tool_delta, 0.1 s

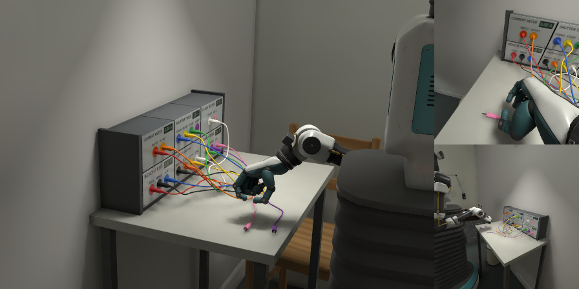R 96 565 1295, -25 88 -41, -88 -3 48, 7, tips 18 31 106, 18 63 108, 6 43 74, -10 41 66, -21 39 60. Base. Camera 621, 1 30 95, 100 -2 0

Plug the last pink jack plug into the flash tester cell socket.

R511483525509501485501t500500501i501500500m500500500r500500499l500500500 B500500500
